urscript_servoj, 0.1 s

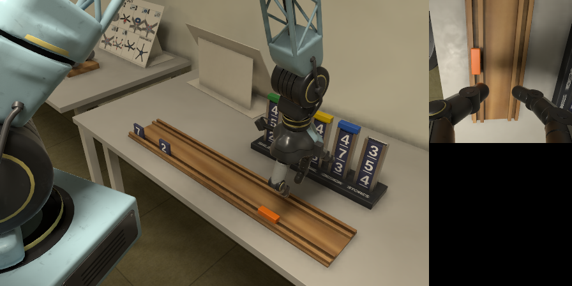R joints 31 36 3 124 0 13 -10, 551 -265 117, 11 -3 -99, 94 -32 12, 34, tips 0 -29 175, 30 125 157, 0 28 178, -30 122 159. Torso joints 546. Camera -118 -383 678, 74 36 -56, 43 -90 0
servoj([0.5451, 0.6356, 0.0454, 2.1644, -0.0074, 0.2266, -0.1782])
rq_move(198)
set_thumb([0.000, -0.029, 0.175])
set_index([0.030, 0.125, 0.157])
set_middle([0.000, 0.028, 0.178])
set_ring([-0.030, 0.122, 0.159])
set_torso([0.546])

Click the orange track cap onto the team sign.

servoj([0.5205, 0.6775, 0.0380, 2.2207, -0.0032, 0.1299, -0.1648])
set_thumb([0.000, -0.030, 0.175])
set_index([0.030, 0.125, 0.156])
set_ring([-0.030, 0.125, 0.156])
